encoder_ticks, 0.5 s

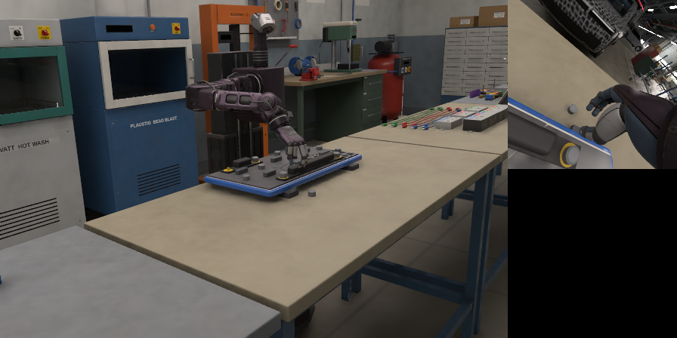R joints 95 79 -98 99 70 -55 36, 511 -401 98, 0 0 -100, 99 -15 0, 28, tips 13 21 104, 21 62 105, 6 60 105, -9 34 54, -18 34 48. Torso joints 628. Base. Camera 1348 -1558 468, -63 73 -26, 76 65 -3
3128,2942,931,3169,2843,1424,2457,28,13,21,104,21,62,105,6,60,105,-9,34,54,-18,34,48,628,0,0,2048

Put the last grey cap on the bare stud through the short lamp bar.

3078,2809,929,3048,2753,1414,2634,39,13,14,104,20,65,106,5,66,105,-8,33,56,-18,34,48,628,0,0,2048
